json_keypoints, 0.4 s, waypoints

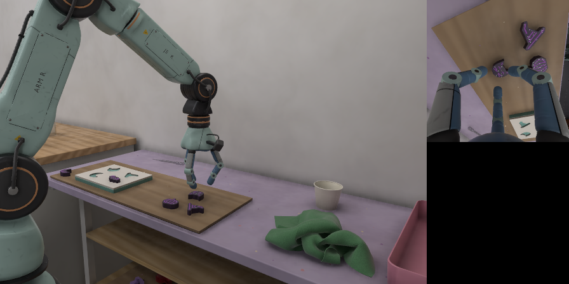R 390 -80 60, 0 -1 -100, -74 67 -1, 43, tips 0 -30 146, 26 15 146, -26 15 147. Camera -215 -677 357, 72 65 -22, 67 -74 1
{"arm": {"points": [389.4, -79.1, 180.0, 413.0, -101.5, 60.2, 366.1, -58.7, 59.8], "thumb": [0.0, -30.0, 146.3], "index": [25.6, 14.7, 146.2], "middle": [-25.7, 14.7, 146.5]}}

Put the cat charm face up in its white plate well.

{"arm": {"points": [388.3, -75.0, 148.5, 412.1, -96.9, 28.7, 364.6, -55.1, 28.3], "thumb": [0.0, -29.4, 146.3], "index": [25.7, 14.8, 146.1], "middle": [-25.8, 14.6, 146.5]}}
